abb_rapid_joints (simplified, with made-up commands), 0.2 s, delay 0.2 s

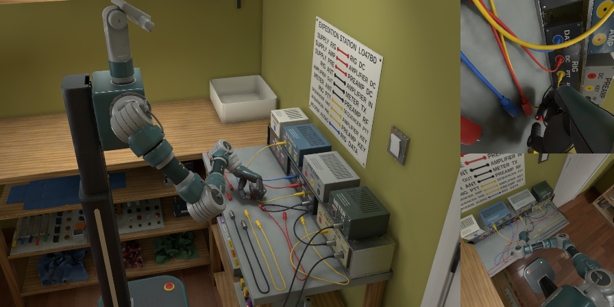R joints 36 20 -73 102 -11 -115 49, 462 -96 15, -7 -66 -74, 99 -10 -1, 5, tips 18 33 105, 18 62 106, 6 43 72, -10 40 65, -21 39 58. Torso joints 727. Base. Camera 72 -1411 1031, 19 84 -51, 97 -23 -1
MoveAbsJ [35.8,20.3,-72.7,101.6,-10.8,-115.2,49.1], v10, fine, tool0;
g_MoveTo 4.8;
Set_thumb [17.7,32.6,104.8];
Set_index [18.2,61.5,106.4];
Set_middle [5.8,43.3,72.2];
Set_ring [-9.6,40.3,64.6];
Set_little [-21.4,39.1,58.4];
Set_torso [727.5];
Set_base [0.0,0.0,0.0];

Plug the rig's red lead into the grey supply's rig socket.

MoveAbsJ [35.4,20.3,-73.1,100.5,-11.4,-114.5,49.6], v30, fine, tool0;
g_MoveTo 6.8;
Set_thumb [17.7,30.9,106.0];
Set_index [18.1,63.0,107.7];
Set_middle [5.7,43.5,73.3];
Set_ring [-9.9,40.2,66.2];
Set_little [-21.3,39.1,59.3];
Set_base [0.2,0.0,0.0];
